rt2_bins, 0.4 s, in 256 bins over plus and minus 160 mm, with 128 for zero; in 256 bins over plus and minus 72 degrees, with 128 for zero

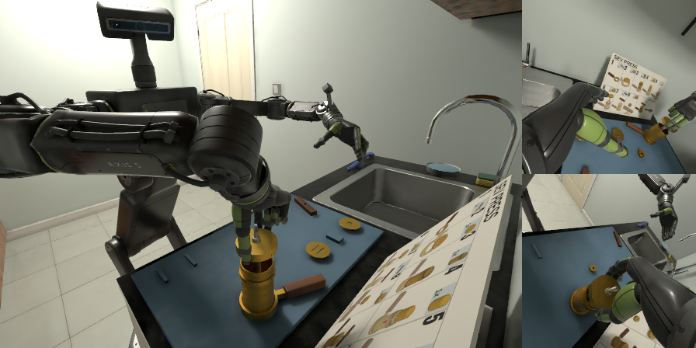R 552 -207 162, 0 1 -100, -22 97 1, 64, tips 15 7 124, 23 85 125, 6 86 125, -10 43 56, -22 42 51. L 583 169 235, -7 -90 -43, -100 7 0, 96, tips 15 12 123, 21 -106 124, 4 -106 125, -13 -107 122, -28 -104 102. Base. Camera 743 -488 420, -49 79 -37, 85 52 -3

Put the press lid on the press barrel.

0 128 128 106 128 128 128 124 128 127 128 128 128 128 128 128 128 128 128 128 128 128 128 128 128 128 128 128 128 0 128 128 128 128 128 128 128 128 128 128 128 128 128 128 128 128 128 128
